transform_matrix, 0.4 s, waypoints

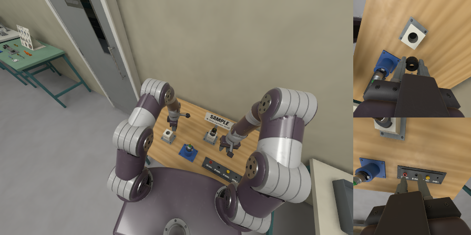R 355 -218 177, 0 1 -100, 0 -100 -1, 30. L 464 120 156, 0 1 -100, 100 8 0, 32. Base. Camera 16 14 878, 59 12 -80, 19 -98 0
right matrix: 1.000 0.001 0.002 0.355 0.001 -1.000 0.011 -0.218 0.002 -0.011 -1.000 0.177; gripper: 0.030
left matrix: -0.081 0.997 -0.004 0.464 0.997 0.081 0.008 0.120 0.008 -0.003 -1.000 0.156; gripper: 0.032
base: 0.000 0.000 0.000

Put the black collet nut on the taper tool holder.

right matrix: 1.000 0.000 -0.001 0.355 0.000 -1.000 0.000 -0.258 -0.001 0.000 -1.000 0.172
left matrix: -0.387 0.922 -0.013 0.401 0.922 0.387 0.001 0.042 0.006 -0.012 -1.000 0.184; gripper: 0.023
base: 0.001 0.000 -0.001
